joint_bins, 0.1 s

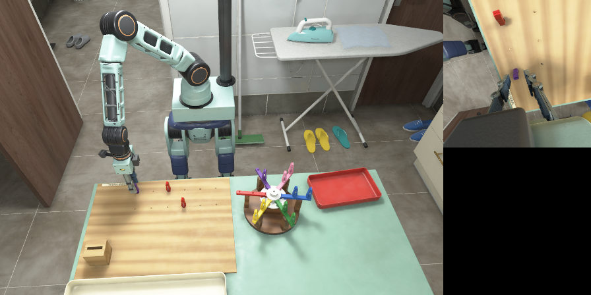R joints 62 39 31 117 -35 33 -98, 374 -260 70, 0 0 -100, 100 1 0, 38. Torso joints 451. Base. Camera 1163 82 1131, -67 1 -74, 4 100 -2

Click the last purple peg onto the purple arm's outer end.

128 128 128 128 128 128 128 71 128 128 128 128
